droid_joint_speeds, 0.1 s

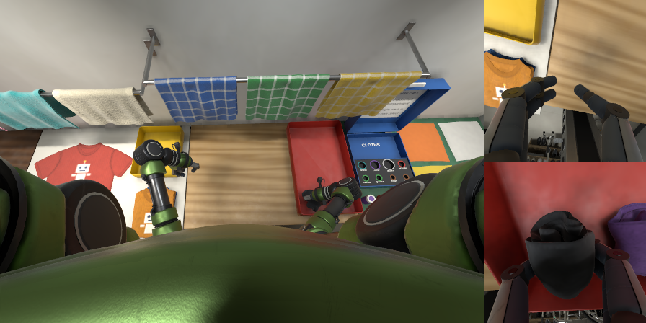R joints 49 -11 82 25 -103 38, 261 -359 34, 0 0 -100, 4 -100 0, 26, tips 0 -22 145, 12 21 146, -12 21 146. L joints 19 -16 117 41 -104 91, 354 241 212, 0 1 -100, 18 -98 -1, 26, tips 0 22 146, 12 -21 147, -12 -21 147. Torso joints 816. Base. Head 0 69. Camera 88 0 1015, 36 0 -93, 0 -100 0

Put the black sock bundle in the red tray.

[0.00, 0.03, -0.08, -0.01, 0.05, -0.03, 0.67, 0.000, -0.075, -0.003, 0.000, 0.092, -0.002, 0.000, 0.090, -0.002, 0.00, 0.00, 0.00, 0.00, 0.00, 0.00, 0.79, 0.000, 0.000, 0.000, 0.000, 0.000, 0.000, 0.000, 0.000, 0.000, 0.000, 0.000, 0.000, 0.00, 0.00, 0.00]
